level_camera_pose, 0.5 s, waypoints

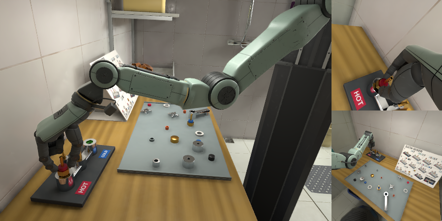R -256 364 435, -3 100 -2, -87 -3 -49, 10, tips 19 35 149, 21 76 151, 8 54 83, -14 50 74. Base. Camera 456, 2 41 91, 100 -5 0
R436591359497600498413497451010t500500500i500500500m500500500r500500500 B500500500

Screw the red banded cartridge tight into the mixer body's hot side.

R436591359497600498413497451000t484508499i516493499
